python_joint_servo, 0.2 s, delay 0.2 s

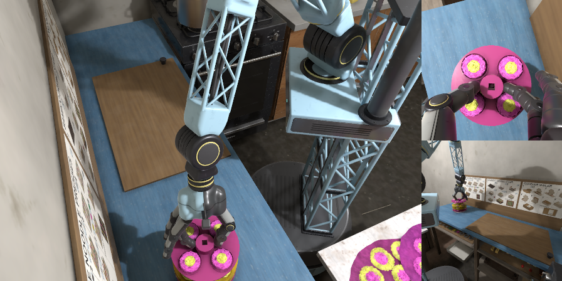R joints -42 36 17 116 18 17 25, 368 573 172, -8 33 -94, 97 22 0, 43, tips 0 -35 176, 30 94 177, 0 32 178, -30 96 176. Torso joints 585. Base. Camera 294 915 947, 11 -66 -75, -99 -15 -1
arm.servo_j([-0.736, 0.622, 0.289, 2.024, 0.306, 0.298, 0.444])
arm.gripper.move(0.043)
arm.move_thumb(0.000, -0.035, 0.176)
arm.move_index(0.030, 0.094, 0.177)
arm.move_middle(0.000, 0.032, 0.178)
arm.move_ring(-0.030, 0.096, 0.176)
torso.move(0.585)
base.move(0.000, 0.000, 0.000)

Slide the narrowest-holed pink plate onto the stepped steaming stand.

arm.servo_j([-0.733, 0.641, 0.293, 2.023, 0.305, 0.280, 0.436])
arm.gripper.move(0.029)
arm.move_thumb(0.000, -0.030, 0.175)
arm.move_middle(0.000, 0.023, 0.176)
